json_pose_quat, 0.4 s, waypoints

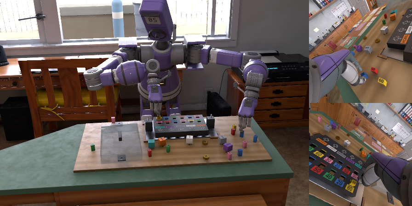R 470 -55 936, 0 -1 -100, 100 -2 0, 0, tips 14 39 123, 17 53 124, 7 43 70, -10 40 62. L 604 315 907, 0 0 -100, -87 48 0, 11, tips 15 -28 124, 15 -65 126, 6 -44 74, -10 -40 66. Base. Camera 1890 -152 1633, -91 5 -41, 7 100 -2
{"right": {"position": [0.470, -0.055, 0.936], "rotation": [0.003, 0.713, 0.701, -0.002], "gripper": 0.000, "thumb": [0.014, 0.039, 0.123], "index": [0.017, 0.053, 0.124], "middle": [0.007, 0.043, 0.070], "ring": [-0.010, 0.040, 0.062]}, "left": {"position": [0.604, 0.315, 0.907], "rotation": [0.003, 0.508, -0.862, 0.001], "gripper": 0.011, "thumb": [0.015, -0.028, 0.124], "index": [0.015, -0.065, 0.126], "middle": [0.006, -0.044, 0.074], "ring": [-0.010, -0.040, 0.066]}, "base": [0.000, 0.000, 0.000]}

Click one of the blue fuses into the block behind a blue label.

{"right": {"position": [0.560, -0.071, 0.936], "rotation": [0.000, 0.676, 0.736, -0.005], "gripper": 0.015, "thumb": [0.015, 0.026, 0.125], "index": [0.015, 0.067, 0.125], "middle": [0.007, 0.043, 0.074], "ring": [-0.010, 0.040, 0.066]}, "left": {"position": [0.604, 0.315, 0.893], "rotation": [-0.001, 0.511, -0.860, -0.002], "gripper": 0.000, "thumb": [0.015, -0.035, 0.124], "index": [0.016, -0.055, 0.126]}}
